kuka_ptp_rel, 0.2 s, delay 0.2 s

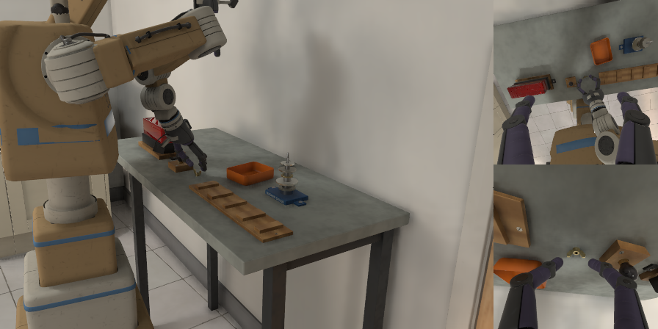R joints 107 -17 -110 110 -70 -24 105, 344 32 34, 47 18 -87, -37 93 0, 39, tips 0 -28 146, 0 27 147. L joints 156 -14 -143 65 -50 84 -101, 401 83 345, 0 0 -100, 0 -100 0, 126, tips 0 75 146, 0 -74 147. Torso joints 444. Base. Camera -38 -1162 437, 39 87 -31, 91 -41 1

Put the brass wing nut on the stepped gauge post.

R: PTP_REL {A1 -1.69, A2 0.15, A3 0.01, A4 -0.58, A5 -0.68, A6 -1.19, A7 -0.64}
R: GRIP(39.2)
L: PTP_REL {A1 -0.09, A2 0.17, A3 0.29, A4 0.29, A5 -0.16, A6 -0.38, A7 0.04}
SET_torso({t1 1.2})
